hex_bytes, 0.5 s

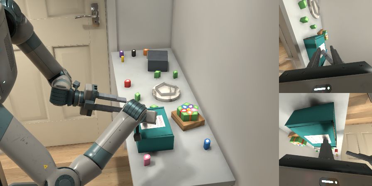R 18 907 1128, 14 70 70, -98 0 20, 0. L -76 857 1167, 95 29 14, 28 -96 4, 40. Base. Camera 1777, 0 56 83, 100 0 0

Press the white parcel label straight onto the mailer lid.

6FC79E4B08027F6800ABBA809397AE800800800879800800800
